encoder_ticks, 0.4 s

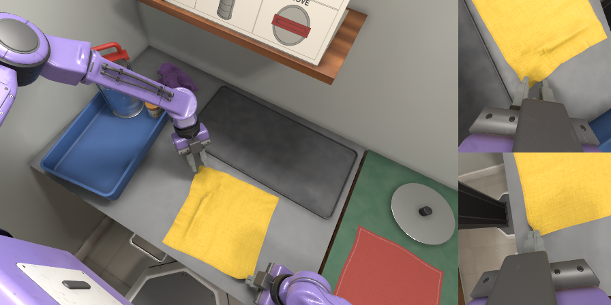R joints 85 60 44 126 -98 -37 -20, 280 -148 33, -10 42 -90, 99 9 -7, 1. L joints 95 34 44 87 -33 -53 -84, 464 154 55, -22 -36 -91, -85 52 0, 25. Torso joints 832. Base. Camera 219 -79 798, 40 22 -89, 55 -84 4
3020,2729,2552,3484,933,1629,1825,1,3129,2440,2548,3038,1674,1443,1094,25,832,0,0,2048

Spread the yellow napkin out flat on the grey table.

3022,2729,2552,3485,935,1628,1825,28,3142,2439,2537,3056,1662,1460,1114,46,832,0,0,2048
